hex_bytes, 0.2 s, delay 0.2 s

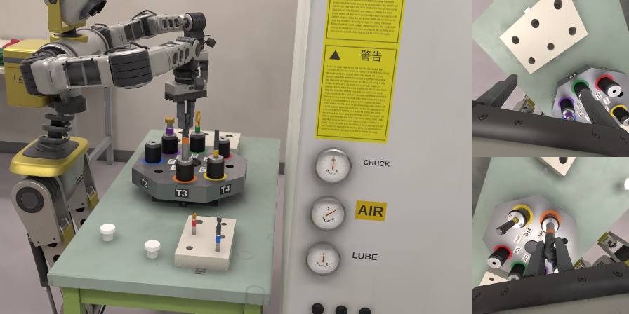R -117 515 1589, 0 100 0, -75 0 -66, 18. L -121 500 1976, 0 100 0, 60 0 -80, 110. Base. Camera 767, 2 36 93, 100 -5 0

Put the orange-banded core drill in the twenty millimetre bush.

7F67FD8F2800800800FF6800800800800800800005800800800
